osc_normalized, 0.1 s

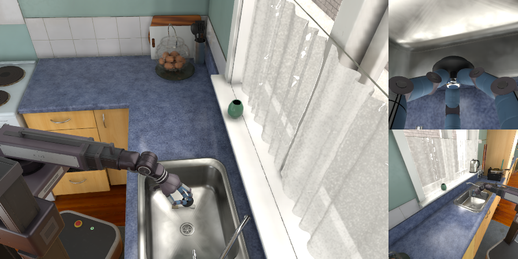R 140 -670 960, 10 -62 -78, 91 -26 32, 13, tips 0 -14 147, 13 7 147, -13 6 146. Camera -566 -874 2045, 71 19 -68, 29 -96 4

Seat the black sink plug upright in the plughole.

[-0.011, -0.004, -0.005, 0.000, 0.000, 0.000, 1.00, 0.000, 0.000, 0.000, 0.000, 0.000, 0.000, 0.000, 0.000, 0.000]
